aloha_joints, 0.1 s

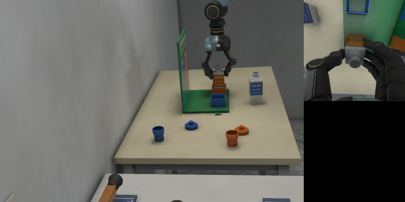R joints 6 58 6 84 -7 38 -19, 823 -26 917, 0 0 -100, 93 37 0, 43, tips 0 -33 175, 30 32 178, 0 34 178, -30 32 177. Torso joints 659. Base. Camera 141 1547 1465, 52 -77 -36, -85 -52 -10
[0.098, 1.006, 0.097, 1.473, -0.129, 0.668, -0.325, 0.29, 0.000, -0.033, 0.175, 0.030, 0.032, 0.178, 0.000, 0.034, 0.178, -0.030, 0.032, 0.177, 0.659, 0.000, 0.000, 0.000]

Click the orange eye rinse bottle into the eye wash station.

[0.097, 1.003, 0.097, 1.473, -0.129, 0.670, -0.325, 0.21, 0.000, -0.033, 0.174, 0.030, 0.032, 0.178, 0.000, 0.034, 0.178, -0.030, 0.032, 0.178, 0.659, 0.000, 0.000, 0.000]
